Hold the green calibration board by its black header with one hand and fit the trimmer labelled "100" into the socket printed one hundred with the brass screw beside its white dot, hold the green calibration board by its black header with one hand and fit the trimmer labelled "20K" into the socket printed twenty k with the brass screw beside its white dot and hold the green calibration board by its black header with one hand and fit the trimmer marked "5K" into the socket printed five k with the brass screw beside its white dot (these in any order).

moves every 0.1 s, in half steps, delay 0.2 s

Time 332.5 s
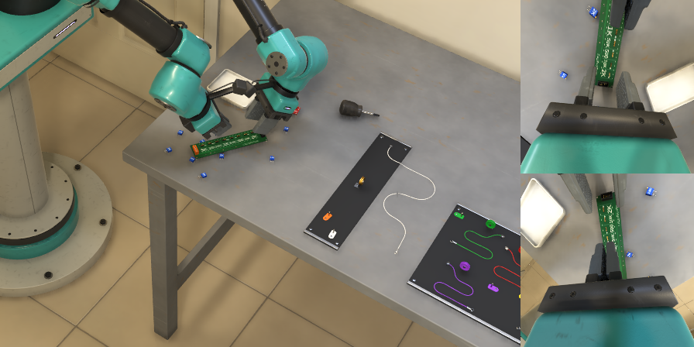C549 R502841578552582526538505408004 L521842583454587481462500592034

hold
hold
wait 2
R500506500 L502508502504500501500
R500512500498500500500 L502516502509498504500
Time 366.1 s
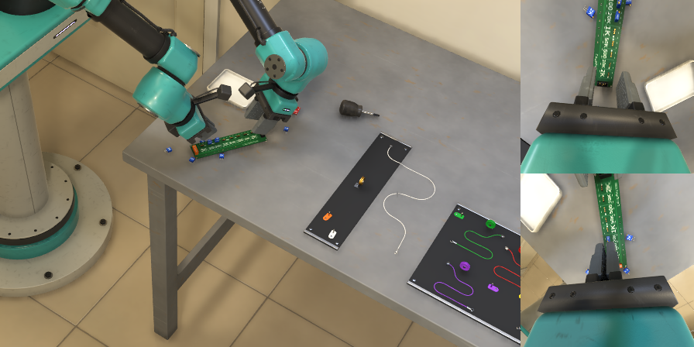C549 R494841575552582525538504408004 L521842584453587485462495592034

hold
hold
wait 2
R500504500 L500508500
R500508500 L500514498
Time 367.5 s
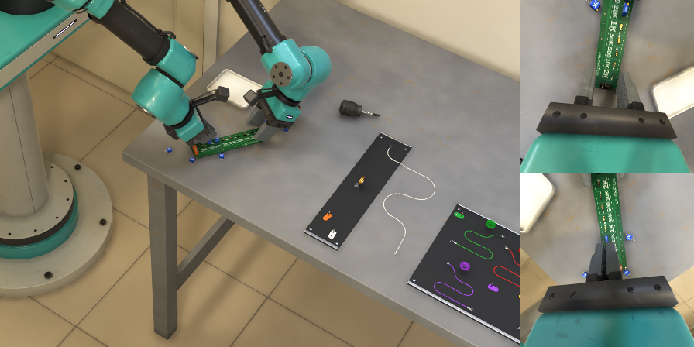C549 R494844574552582525538504408004 L521847584452587485462495592034

hold
hold
hold
hold
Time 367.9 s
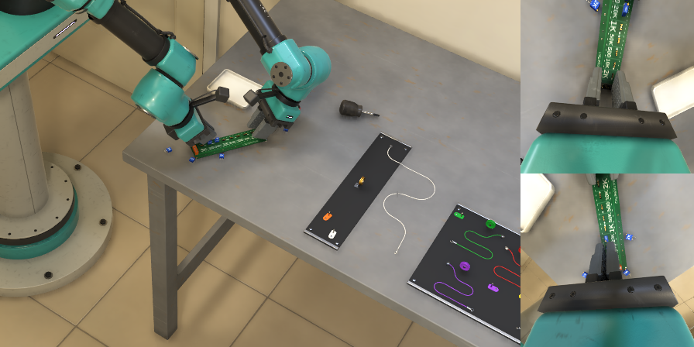C549 R494844574552582525538504408004 L521847584452587485462495592019

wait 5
R500502500
R502504500
R502506500
R500506500
hold
R500506500
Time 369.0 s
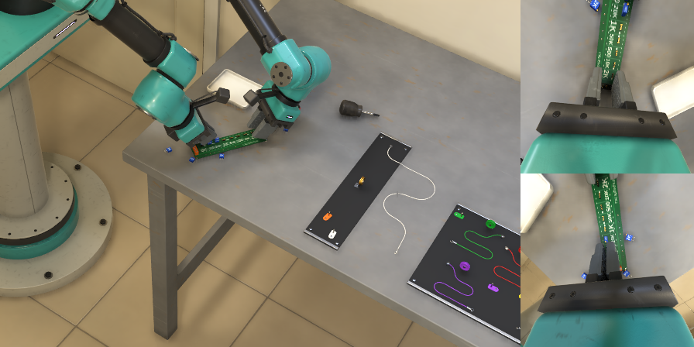C549 R494845574552582525538504408004 L521847584452587485461495592019

R500508500
R500510500
R500510500
R500512502500498502500
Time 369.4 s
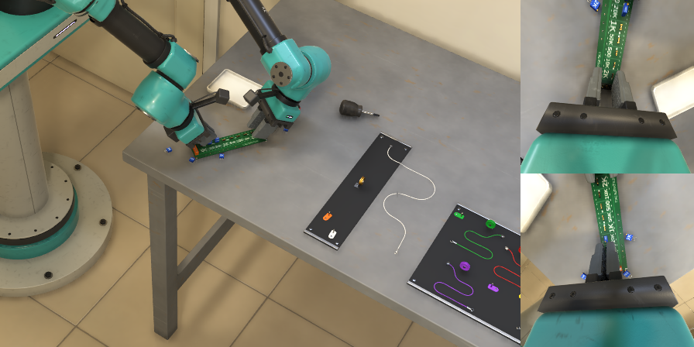C549 R494846574552581525538504408004 L521847584452587484461495592019

R500512502
R500512500500500500500
R500500500500500500500
hold
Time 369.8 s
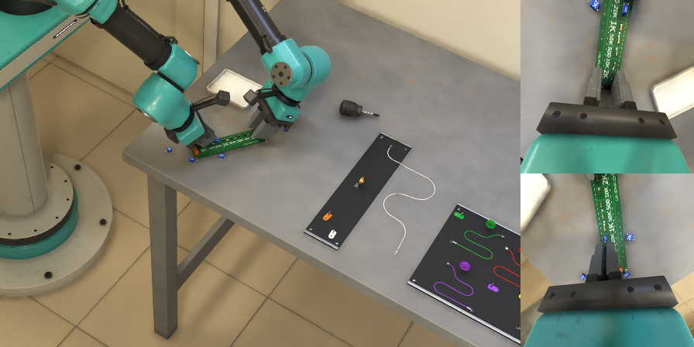C549 R494847574552582526538505408004 L521847584452587484461495592019

hold
hold
hold
hold
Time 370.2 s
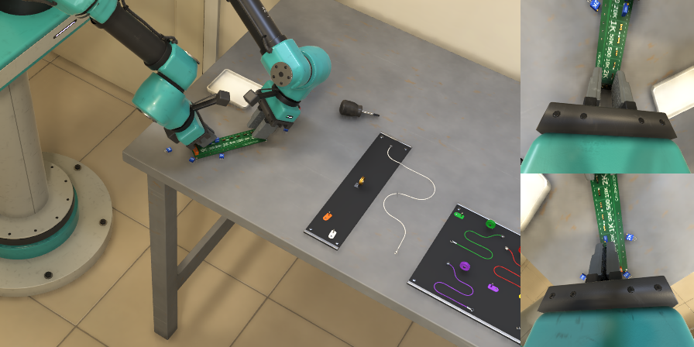C549 R494847574551582526539505408004 L521847584452587485461495592019

hold
R500498500
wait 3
R500500500500500500511 L500500500500500500513
hold
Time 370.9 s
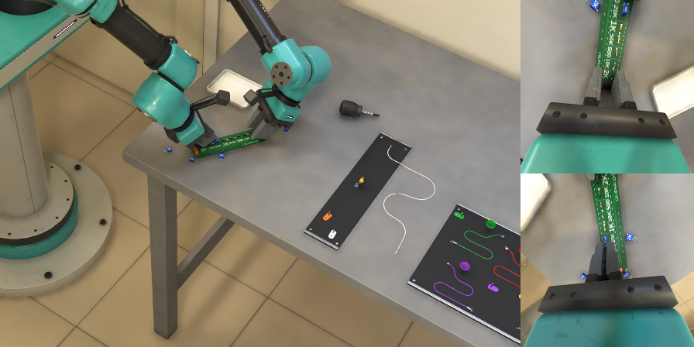C549 R494847574551582526539505408004 L521847584452586485461495592019

hold
hold
hold
hold
